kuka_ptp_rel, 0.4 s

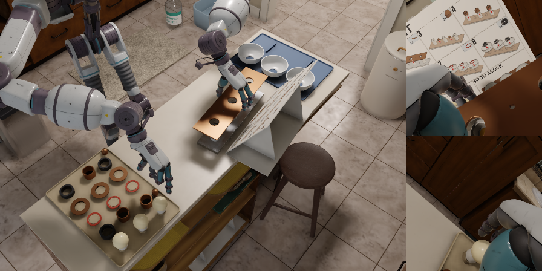R joints 106 46 -93 92 53 -61 41, 857 -239 107, 4 -21 -98, 98 21 -1, 85, tips 21 -14 152, 22 129 153, 8 54 93. L joints 110 52 -99 113 48 -79 89, 731 220 116, -1 0 -100, -93 -35 1, 105, tips 22 6 153, 34 -120 155, 9 -121 155. Torso joints 491. Camera 1557 -551 1267, -50 38 -78, 60 80 0

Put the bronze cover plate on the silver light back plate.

R: PTP_REL {A1 0.01, A2 0.07, A3 0.01, A4 0.11, A5 -0.03, A6 -0.02, A7 0.04}
R: GRIP(85.0)
L: PTP_REL {A1 -0.84, A2 0.06, A3 0.06, A4 -0.49, A5 -0.90, A6 1.09, A7 0.23}
L: GRIP(90.9)
